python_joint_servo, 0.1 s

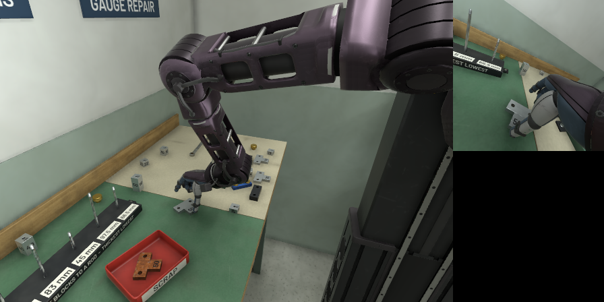R joints 131 101 115 99 -10 -70 -135, -97 -553 887, 12 -32 -94, -43 -87 24, 51, tips 12 -4 105, 12 83 106, 5 37 62, -8 34 55, -18 32 50. Torso joints 817. Base. Camera 413 -270 1344, -84 -28 -47, -32 95 2
arm.servo_j([2.289, 1.759, 2.007, 1.723, -0.168, -1.224, -2.363])
arm.gripper.move(0.051)
arm.move_thumb(0.012, -0.004, 0.105)
arm.move_index(0.012, 0.083, 0.106)
arm.move_middle(0.005, 0.037, 0.062)
arm.move_ring(-0.008, 0.034, 0.055)
arm.move_little(-0.018, 0.032, 0.050)
torso.move(0.817)
base.move(0.000, 0.000, 0.000)

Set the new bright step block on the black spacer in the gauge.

arm.servo_j([2.314, 1.736, 2.040, 1.753, -0.004, -1.185, -2.319])
arm.move_index(0.012, 0.083, 0.105)
arm.move_middle(0.005, 0.037, 0.061)
arm.move_little(-0.018, 0.033, 0.050)
